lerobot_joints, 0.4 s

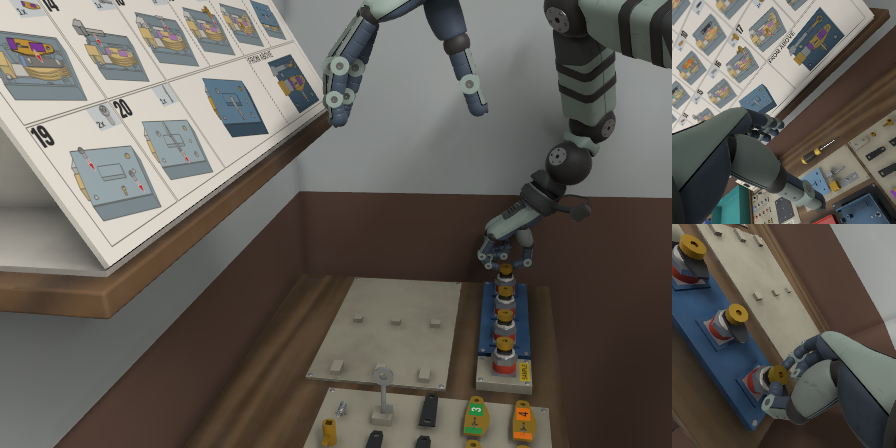R joints 117 45 -51 103 -61 12 -59, 324 -517 854, -1 0 -100, 100 5 -1, 10, tips 14 23 91, 14 55 92, 5 36 62, -9 34 55. L joints 164 1 45 99 42 -30 6, 487 21 1233, 0 0 -100, -100 0 0, 81, tips 13 10 103, 18 -89 104, 3 -89 105, -11 -90 102. Torso joints 775. Base. Camera 494 501 1320, 10 -93 -34, -99 -9 -6
{"right_j1.pos": 117.5, "right_j2.pos": 45.1, "right_j3.pos": -51.4, "right_j4.pos": 102.7, "right_j5.pos": -60.7, "right_j6.pos": 11.9, "right_j7.pos": -58.8, "right_grip.pos": 12, "right_thumb_x.pos": 13.8, "right_thumb_y.pos": 23.5, "right_thumb_z.pos": 90.7, "right_index_x.pos": 14.4, "right_index_y.pos": 55.4, "right_index_z.pos": 91.8, "right_middle_x.pos": 5.1, "right_middle_y.pos": 36.3, "right_middle_z.pos": 62.3, "right_ring_x.pos": -8.7, "right_ring_y.pos": 33.7, "right_ring_z.pos": 55.3, "left_j1.pos": 164.1, "left_j2.pos": 1.3, "left_j3.pos": 45.2, "left_j4.pos": 99.4, "left_j5.pos": 41.8, "left_j6.pos": -30.3, "left_j7.pos": 6.2, "left_grip.pos": 100, "left_thumb_x.pos": 12.6, "left_thumb_y.pos": 10.3, "left_thumb_z.pos": 103.3, "left_index_x.pos": 17.7, "left_index_y.pos": -89.0, "left_index_z.pos": 104.3, "left_middle_x.pos": 3.3, "left_middle_y.pos": -89.5, "left_middle_z.pos": 105.3, "left_ring_x.pos": -10.6, "left_ring_y.pos": -90.1, "left_ring_z.pos": 102.1, "t1.pos": 774.7, "forward.pos": 0.0, "left.pos": 0.0, "turn_left.pos": 0.0}

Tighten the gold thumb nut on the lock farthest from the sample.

{"right_j1.pos": 121.5, "right_j2.pos": 39.4, "right_j3.pos": -47.1, "right_j4.pos": 114.9, "right_j5.pos": -42.2, "right_j6.pos": 31.0, "right_j7.pos": -32.4, "right_grip.pos": 0, "right_thumb_x.pos": 15.0, "right_thumb_y.pos": 30.4, "right_thumb_z.pos": 87.6, "right_index_x.pos": 16.2, "right_index_y.pos": 46.3, "right_index_z.pos": 87.8, "right_middle_x.pos": 5.2, "right_middle_y.pos": 36.3, "right_middle_z.pos": 57.6, "right_ring_x.pos": -8.7, "right_ring_y.pos": 33.7, "right_ring_z.pos": 52.3, "left_j1.pos": 164.0, "left_j2.pos": 1.3, "left_j3.pos": 45.2, "left_j4.pos": 99.4, "left_j5.pos": 41.8, "left_j6.pos": -30.3, "left_j7.pos": 6.2, "left_grip.pos": 100, "left_thumb_x.pos": 12.6, "left_thumb_y.pos": 10.3, "left_thumb_z.pos": 103.3, "left_index_x.pos": 17.8, "left_index_y.pos": -89.0, "left_index_z.pos": 104.3, "left_middle_x.pos": 3.3, "left_middle_y.pos": -89.5, "left_middle_z.pos": 105.3, "left_ring_x.pos": -10.6, "left_ring_y.pos": -90.1, "left_ring_z.pos": 102.1, "t1.pos": 774.6, "forward.pos": 0.0, "left.pos": 0.0, "turn_left.pos": 0.0}
